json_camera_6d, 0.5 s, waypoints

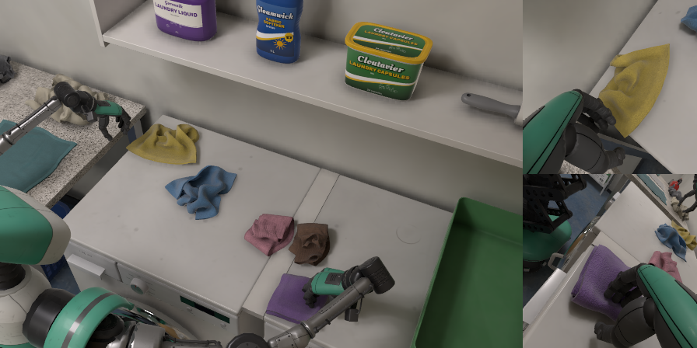R 151 328 1325, 0 69 73, -89 -33 31, 37, tips 15 21 125, 21 72 125, 4 74 125, -13 72 122, -28 74 110. L -451 -127 1671, 0 69 72, -78 45 -43, 34, tips 15 -22 124, 21 -71 126, 4 -72 125, -13 -72 122, -28 -74 109. Base. Camera 2066, 0 -69 -72
{"right": {"position": [0.151, 0.328, 1.325], "rotation": [-0.450, 0.649, -0.613, -0.893, -0.329, 0.307], "gripper": 0.037, "thumb": [0.015, 0.021, 0.125], "index": [0.021, 0.072, 0.125], "middle": [0.004, 0.074, 0.125], "ring": [-0.013, 0.072, 0.122], "little": [-0.028, 0.074, 0.110]}, "left": {"position": [-0.451, -0.127, 1.671], "rotation": [0.627, 0.564, -0.538, -0.779, 0.455, -0.431], "gripper": 0.034, "thumb": [0.015, -0.022, 0.124], "index": [0.021, -0.071, 0.126], "middle": [0.004, -0.072, 0.125], "ring": [-0.013, -0.072, 0.122], "little": [-0.028, -0.074, 0.109]}, "base": [0.000, 0.000, 0.000]}

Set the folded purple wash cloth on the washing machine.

{"right": {"position": [0.152, 0.321, 1.316], "rotation": [-0.450, 0.649, -0.613, -0.893, -0.328, 0.308], "gripper": 0.035, "thumb": [0.015, 0.021, 0.125], "index": [0.021, 0.072, 0.125], "middle": [0.004, 0.073, 0.126], "ring": [-0.013, 0.072, 0.122], "little": [-0.028, 0.074, 0.110]}, "left": {"position": [-0.451, -0.126, 1.672], "rotation": [0.627, 0.564, -0.538, -0.779, 0.455, -0.431], "gripper": 0.034, "thumb": [0.015, -0.023, 0.124], "index": [0.021, -0.071, 0.126], "middle": [0.004, -0.072, 0.125], "ring": [-0.013, -0.072, 0.122], "little": [-0.028, -0.074, 0.109]}, "base": [0.000, 0.001, 0.000]}
